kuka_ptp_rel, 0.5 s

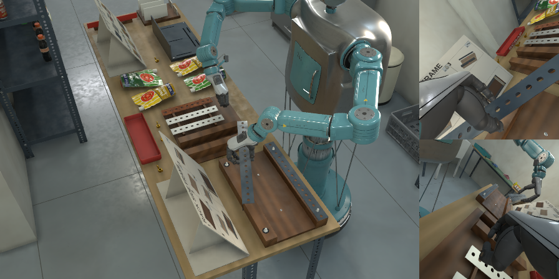R joints 92 40 -108 97 116 -41 -51, 448 -99 948, 0 3 -100, 0 100 3, 5, tips 18 33 107, 18 62 108, 6 44 74. L joints 94 59 -96 102 74 -52 30, 533 265 1011, -8 -3 -100, -94 32 6, 32, tips 9 -5 124, 21 -52 124, 1 -52 123. Torso joints 355. Base. Camera 997 1253 2178, -24 -67 -70, -93 37 -3

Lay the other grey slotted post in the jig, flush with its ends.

R: PTP_REL {A1 0.03, A2 0.06, A3 -0.04, A4 0.15, A5 -0.08, A6 0.07, A7 0.09}
R: GRIP(4.8)
L: PTP_REL {A1 -6.70, A2 -1.81, A3 -1.74, A4 -11.76, A5 -8.99, A6 6.38, A7 12.76}
L: GRIP(17.5)
